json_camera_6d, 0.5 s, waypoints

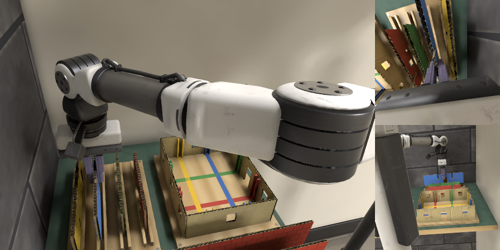R -190 106 590, -7 83 55, -96 9 -26, 6. Base. Camera 521, 6 -83 -55
{"arm": {"position": [-0.190, 0.106, 0.590], "rotation": [0.269, 0.546, -0.794, -0.961, 0.094, -0.261], "gripper": 0.006}, "base": [0.000, 0.000, 0.000]}

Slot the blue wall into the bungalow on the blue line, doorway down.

{"arm": {"position": [-0.163, 0.058, 0.567], "rotation": [0.010, 0.555, -0.832, -0.997, -0.053, -0.047], "gripper": 0.000}, "base": [0.000, 0.000, 0.000]}
